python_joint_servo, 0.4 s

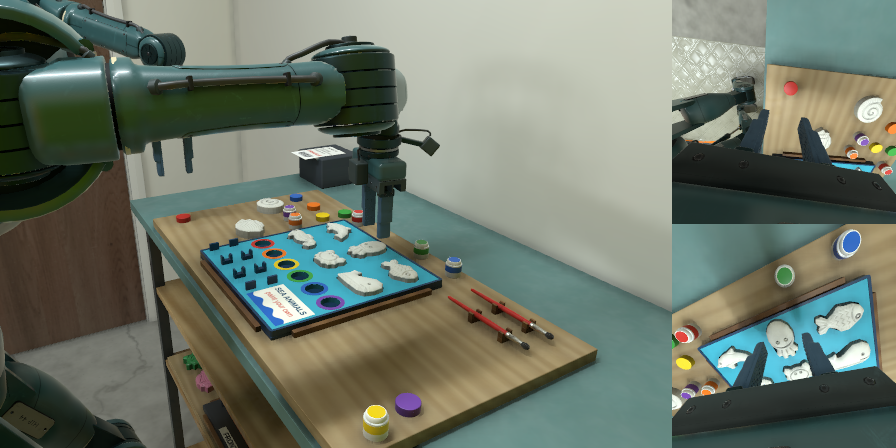R joints 91 16 -103 64 -83 79 63, 568 -90 82, 0 0 -100, -27 -96 0, 49. L joints 118 62 -122 127 96 -77 139, 356 249 135, 0 0 -100, 98 -21 0, 41. Torso joints 388. Base. Camera 3 -742 431, 55 75 -38, 81 -59 1
right.servo_j([1.593, 0.276, -1.799, 1.120, -1.453, 1.377, 1.103])
right.gripper.move(0.049)
left.servo_j([2.063, 1.081, -2.135, 2.222, 1.675, -1.340, 2.421])
left.gripper.move(0.041)
torso.move(0.388)
base.move(0.000, 0.000, 0.000)

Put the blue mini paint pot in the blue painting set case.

right.servo_j([1.589, 0.336, -1.779, 0.904, -1.431, 1.423, 0.830])
right.gripper.move(0.034)
